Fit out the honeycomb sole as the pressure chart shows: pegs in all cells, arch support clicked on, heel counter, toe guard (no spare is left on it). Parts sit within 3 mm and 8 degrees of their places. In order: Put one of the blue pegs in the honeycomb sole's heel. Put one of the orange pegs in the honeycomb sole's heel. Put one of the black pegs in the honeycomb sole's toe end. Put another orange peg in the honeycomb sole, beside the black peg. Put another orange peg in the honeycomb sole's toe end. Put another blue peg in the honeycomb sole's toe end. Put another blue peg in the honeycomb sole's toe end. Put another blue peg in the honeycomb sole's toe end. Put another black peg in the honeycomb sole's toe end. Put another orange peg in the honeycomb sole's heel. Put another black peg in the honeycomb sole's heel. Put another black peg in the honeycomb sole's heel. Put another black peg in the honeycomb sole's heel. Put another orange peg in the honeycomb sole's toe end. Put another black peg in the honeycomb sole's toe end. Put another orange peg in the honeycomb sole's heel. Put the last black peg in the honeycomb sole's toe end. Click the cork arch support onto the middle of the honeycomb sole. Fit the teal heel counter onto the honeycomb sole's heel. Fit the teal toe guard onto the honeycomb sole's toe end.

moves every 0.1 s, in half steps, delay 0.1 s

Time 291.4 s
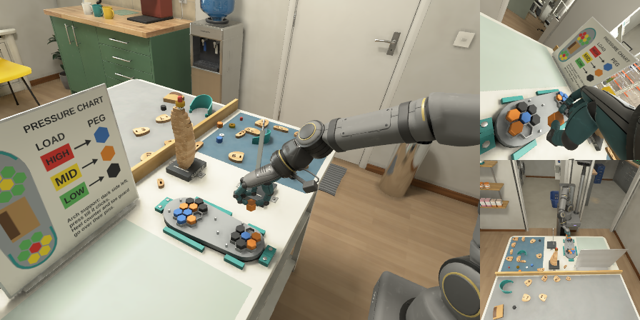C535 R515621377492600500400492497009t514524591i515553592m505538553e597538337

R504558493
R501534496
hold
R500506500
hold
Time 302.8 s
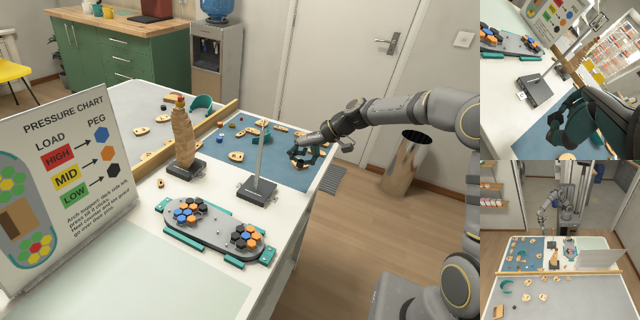C535 R552622425493600502404493526009t515523591i515553591m505536554e605545353

R433500370498484500500
R412502380498484500500
R395502392498486500500
R385502400500486500500
R377500409500486500500
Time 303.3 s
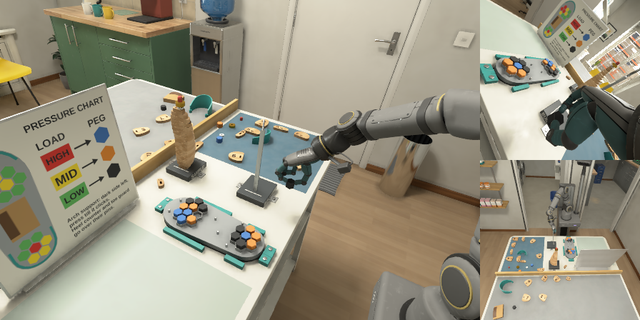C535 R542621402493600501402493517009t515523591i515553591m505537553e603538339

R370500420500486500500
R365500437500486500500
R356500456500486502500
R353500477500486502500
R349502495500486502500
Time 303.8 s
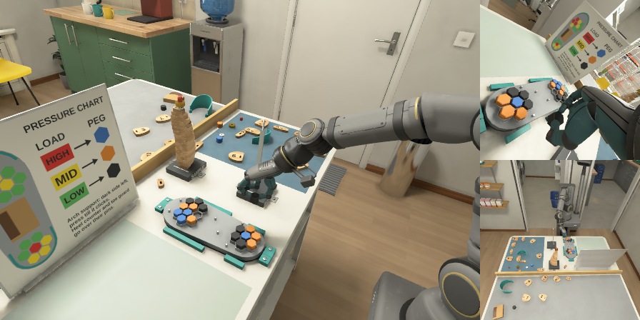C535 R515621386494600501400494507009t515523591i515553591m505537553e596540341

R353512506500486502500
R364526513500488500500
R391544512
R422558509
R454558506
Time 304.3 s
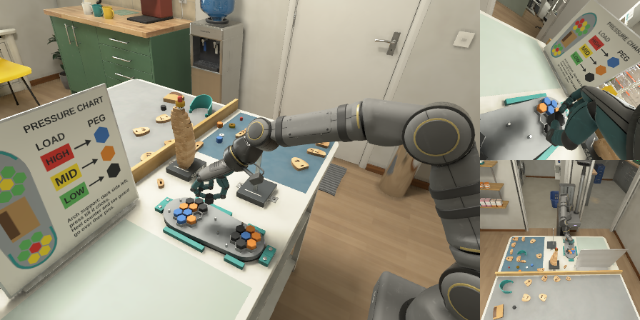C535 R487624386494600499400494498009t515523591i515553592m505537553e579551352

R478548505502500502500
R491530504
R497516503
hold
hold
